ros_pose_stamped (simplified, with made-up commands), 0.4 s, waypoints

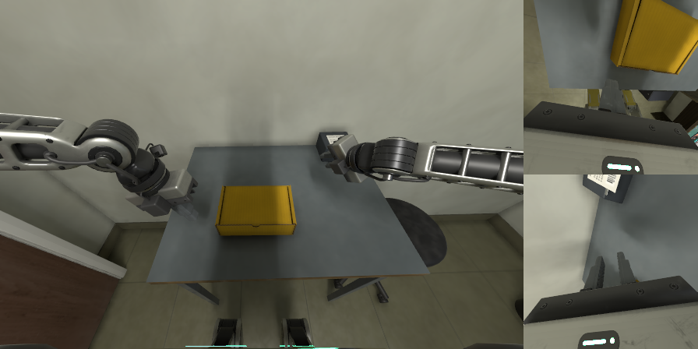R 502 -198 947, 69 21 -69, -50 -55 -67, 24. L 320 161 947, 0 -28 -96, 1 -96 28, 0. Base. Head 0 48. Camera 119 -1 1308, 67 0 -74, 0 -100 0
right_pose: {position: {x: 0.5019, y: -0.1984, z: 0.9471}, orientation: {x: -0.829, y: 0.396, z: -0.292, w: 0.265}}
right_gripper: {position: 0.0242}
left_pose: {position: {x: 0.3196, y: 0.1607, z: 0.9472}, orientation: {x: 0.990, y: 0.003, z: -0.003, w: 0.140}}
left_gripper: {position: 0.0000}
base: {forward: 0.0000, left: 0.0000, turn_left: 0.000}
head: {pan: -0.001, tilt: 0.837}

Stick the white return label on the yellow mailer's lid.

right_pose: {position: {x: 0.5391, y: -0.2715, z: 0.9315}, orientation: {x: -0.671, y: 0.517, z: -0.379, w: 0.373}}
left_pose: {position: {x: 0.3197, y: 0.1610, z: 0.9470}, orientation: {x: 0.990, y: 0.003, z: -0.003, w: 0.140}}
base: {forward: 0.0001, left: 0.0000, turn_left: 0.000}
